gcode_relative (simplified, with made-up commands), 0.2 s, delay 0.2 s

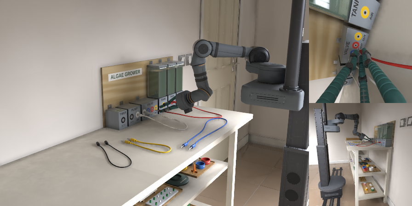R 663 41 922, 90 -1 -44, -23 -86 -45, 16. Base. Camera -341 1592 1414, 55 -80 -24, -83 -56 -1

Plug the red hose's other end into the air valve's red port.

G91 G1 X0.0 Y0.0 Z0.0 A0.0 B0.0 C0.0 S0.0
